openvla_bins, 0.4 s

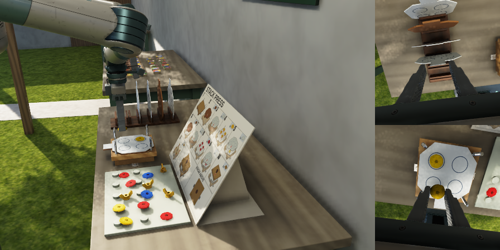R -241 3 1300, 2 93 37, 21 36 -91, 33. L -228 -224 1557, 11 92 38, 21 36 -91, 52. Base. Camera 596, -2 -93 -37

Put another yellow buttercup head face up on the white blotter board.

128 127 129 128 128 128 63 128 128 128 128 128 128 104 128 128 128
